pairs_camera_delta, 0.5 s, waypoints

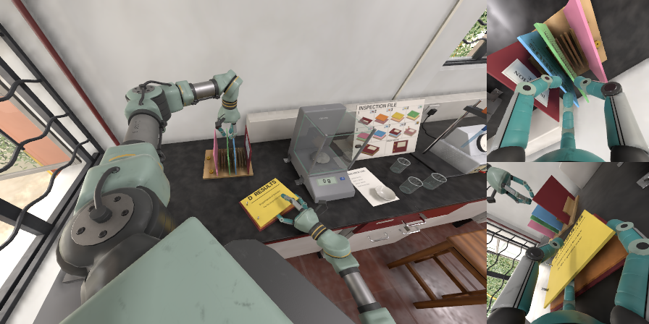R 175 160 684, -54 -52 67, 14 72 68, 83, tips 0 -17 152, 65 32 145, -49 34 147. L -71 -135 770, -10 61 78, -99 1 -13, 24, tips 0 20 147, 18 -10 146, -18 -10 147. Base. Head 43 45. Camera 1529, 0 -70 -71

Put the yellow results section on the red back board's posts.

R: position x=+21 y=+22 z=-21 grip=-6 thumb thumb_x=+0 thumb_y=+0 thumb_z=-1 index index_x=-10 index_y=+0 index_z=+1 middle middle_x=+0 middle_y=+0 middle_z=+0 | L: position x=-5 y=+33 z=+36 rotation rx=-0.1 ry=-0.3 rz=-0.3 grip=+1 thumb thumb_x=+0 thumb_y=+0 thumb_z=+0 index index_x=+1 index_y=+0 index_z=+0 middle middle_x=+1 middle_y=+0 middle_z=+0 | base forward=+0 left=+0 turn_left=+0.0
